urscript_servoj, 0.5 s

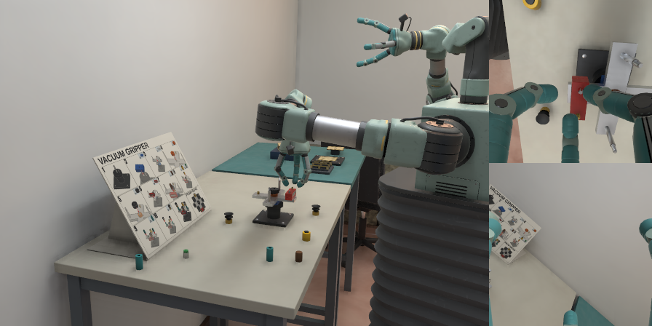R joints 89 59 -19 130 -124 90 -84, 424 -219 561, 82 57 -7, 58 -81 12, 142, tips 0 -82 147, 71 41 147, -71 41 147. L joints 96 21 -91 96 -121 113 90, 494 65 142, -2 3 -100, 61 80 2, 30, tips 0 23 146, 20 -12 146, -20 -12 146. Torso joints 361. Base. Camera -241 1242 538, 60 -76 -24, -78 -62 1
servoj([1.5513, 1.0247, -0.3263, 2.2715, -2.1632, 1.5723, -1.4681]) # right
rq_move(0) # right
set_thumb([0.000, -0.082, 0.147]) # right
set_index([0.071, 0.041, 0.147]) # right
set_middle([-0.071, 0.041, 0.147]) # right
servoj([1.6820, 0.3668, -1.5877, 1.6669, -2.1117, 1.9766, 1.5709]) # left
rq_move(201) # left
set_thumb([0.000, 0.023, 0.146]) # left
set_index([0.020, -0.012, 0.146]) # left
set_middle([-0.020, -0.012, 0.146]) # left
set_torso([0.361])
set_base([0.000, 0.000, 0.0000])

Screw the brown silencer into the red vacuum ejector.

servoj([1.5489, 1.0267, -0.3246, 2.2703, -2.1615, 1.5708, -1.4697]) # right
servoj([1.6038, 0.7425, -1.5729, 2.1283, -2.1639, 1.9436, 1.7448]) # left
rq_move(199) # left
set_index([0.021, -0.012, 0.146]) # left
set_middle([-0.021, -0.012, 0.146]) # left
set_base([0.000, 0.000, -0.0004])
